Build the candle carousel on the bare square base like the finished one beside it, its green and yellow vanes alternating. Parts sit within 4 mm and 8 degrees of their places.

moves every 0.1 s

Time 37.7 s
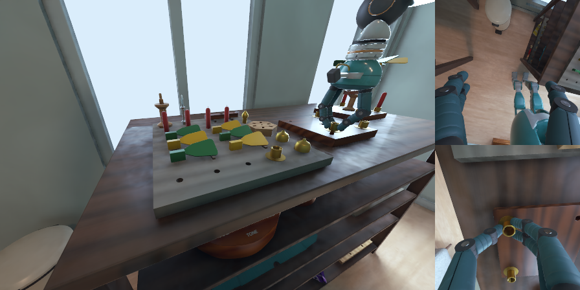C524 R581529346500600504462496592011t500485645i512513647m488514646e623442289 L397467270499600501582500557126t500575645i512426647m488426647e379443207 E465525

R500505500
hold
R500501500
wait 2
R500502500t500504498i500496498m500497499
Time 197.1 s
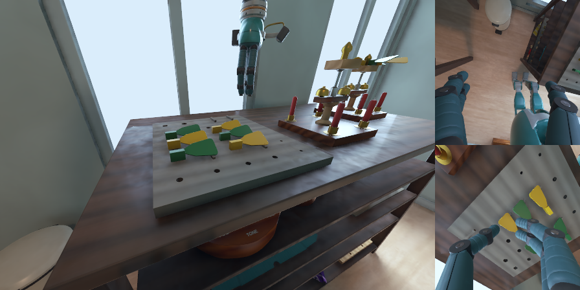C524 R519509357499600498478498403026t500478645i512522647m488521646e589447327 L398467270499600501582500557126t500575645i512426647m488426647e379443207 E465525

R463522493501463500500
R462525493501463500500
R463529494501465500500
R474528496501474501500
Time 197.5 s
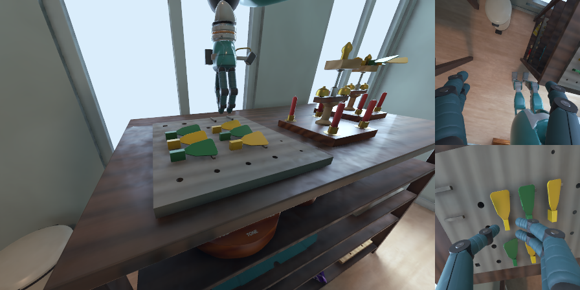C524 R503521355501600499530499405026t500478645i512522647m488521646e576452334 L397467270499600501582500557126t500575645i512426647m488426647e379443207 E465525

R485523497501486501500
R495513499501494500500
hold
hold
hold
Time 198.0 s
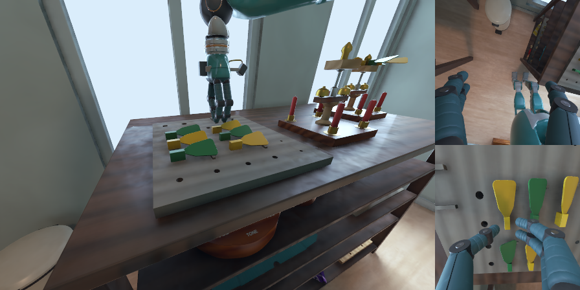C524 R501526354501600500538500408026t500478645i512522647m488521646e572455336 L397467270499600501582500557126t500575645i512426647m488426647e379443207 E465525

R500502500e501496499 L500498500
Re499494499 L500494499
R500501500e498493499 L501489499501500500500e502490498
Re497492498 L501486499e503487498
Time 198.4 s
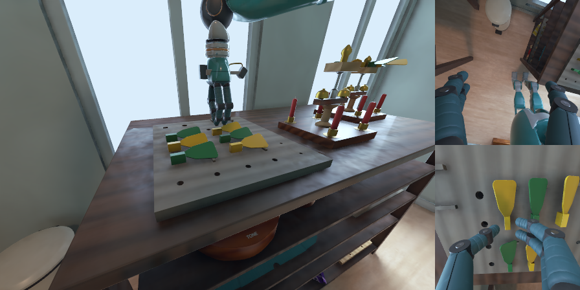C525 R498530353501600500539500408026t500478645i512522647m488521646e569457335 L395469268499600501582500558126t500575645i512426647m488426647e377445205 E465525

Re496488496 L501481499501500501500e505482498
R499501500e495486495 L500480500e506479497
R500504499499500500500e494488495 L500484500e507481497
Re495489494 L500485500e507483498
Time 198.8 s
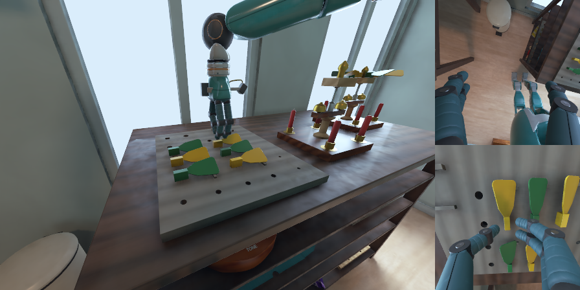C525 R499534350501600499536499407026t500478645i512522647m488521646e568455328 L395464268498600502583500556126t500575645i512426647m488426647e378440204 E465525

R500498501e496488493 L500485500e508484498
R501500500e496492494 L499492501499500500500e506490499
R500499500e498495496 Le504494501
R500501500501500500500e500498498 L498503502499500499500
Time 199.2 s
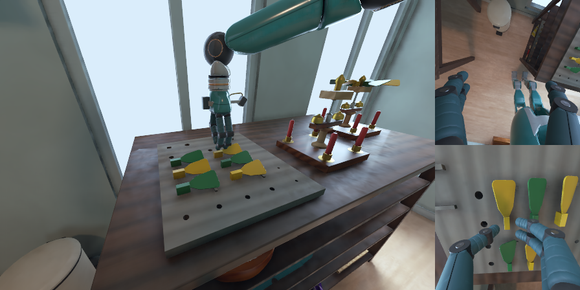C526 R501545351500600499539499408026t500478645i512522647m488521646e568462329 L399471267499600501582500557126t500575645i512426647m488426647e386446201 E465525

hold
hold
hold
hold
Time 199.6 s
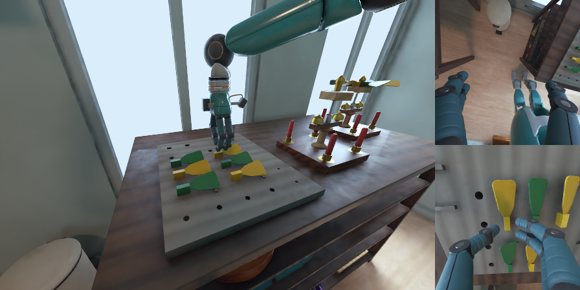C526 R501547350500600500539500408026t500478645i512522647m488521646e568464327 L398473266499600501582500558126t500575645i512426647m488426647e386448200 E465525

hold
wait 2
R500499500
R500498500
hold
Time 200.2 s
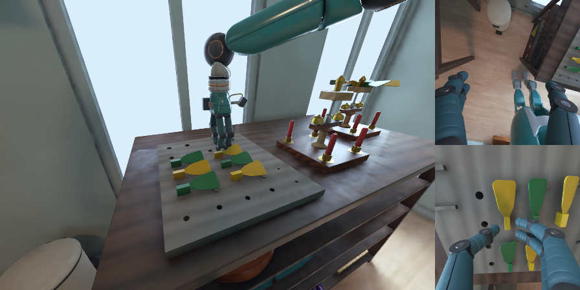C526 R501546350500600500539500408026t500478645i512522647m488521646e568464327 L398473266499600501582500558126t500575645i512426647m488426647e386448200 E465525

hold
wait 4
R499509500t500505500i500495500m500496500
R499517500
R499518500t500505500i500495500m500496500
